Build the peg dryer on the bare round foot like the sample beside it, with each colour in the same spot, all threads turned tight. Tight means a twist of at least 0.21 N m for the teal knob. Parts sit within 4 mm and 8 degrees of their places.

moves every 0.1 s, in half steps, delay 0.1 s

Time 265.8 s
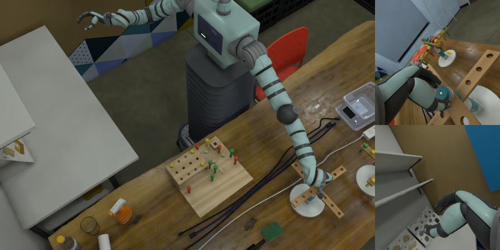C561 R363813569419522446442485580042t513512604i518567605m503567605e436853627 L644896391500600500410500456038t513486604i517435605m503435605e600837450

L498498501
hold
hold
hold
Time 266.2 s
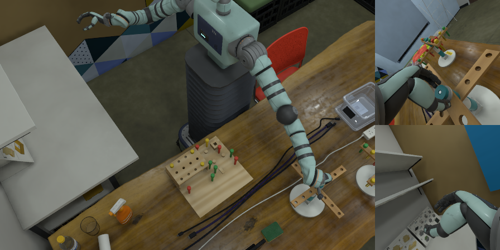C561 R363813569419523446442485580042t513512604i518567605m503567605e436853626 L643896391500600500410500456039t512487604i517435605m503435605e600837450

Lt500494500i500505500m500505500
Lt500488500i500510500m500511500
Lt500488500i500511500m500511500
Lt500498499i500502500m500501500
Lt501490497i500504499m500499499
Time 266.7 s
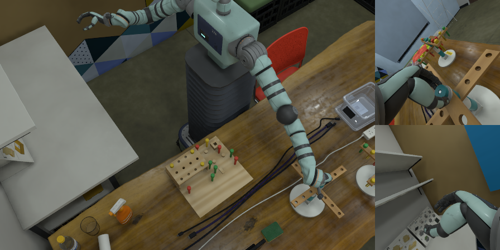C561 R363813569419523446442485580042t513512604i518567605m503567605e436853626 L643896391500600500410500456026t512480605i517442605m503442605e600837450

Lt502479492i500510496m500503497
Lt503472490i500516494m500507497
Lt503475491
L499494502500518500500t503474491i499520494m501510498
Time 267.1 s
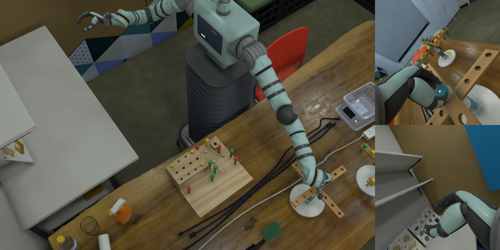C561 R363813569419523446442485580042t513512604i518567605m503567605e436853627 L643897391500600500410500456024t513477604i518441605m503441604e600837450

L499494502500550500500e564534565
L501496504500574500500t503474490
L500496508499584502500m500508497
L498496506499588502500
